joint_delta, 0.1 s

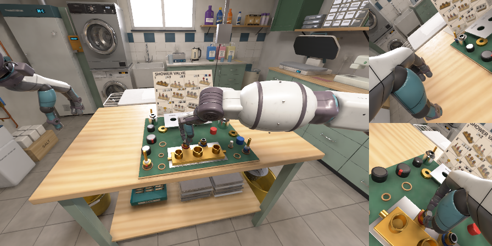R joints 123 51 -95 119 58 -64 62, 715 -105 79, 1 4 -100, 96 27 2, 6, tips 21 38 153, 24 74 155, 9 56 79. L joints 97 61 -41 113 69 -89 32, 722 318 236, 1 0 -100, -98 18 -1, 75, tips 21 -11 154, 30 -105 155, 6 -106 154. Torso joints 392. Base. Head -10 33. Camera 238 -15 482, 83 -14 -55, -17 -99 0

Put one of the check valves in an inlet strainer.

R500500500500500500500510t500494500i499508499m500499509 L500500500500500500500501t500500500i500500500m500500500 B500500500 E500501
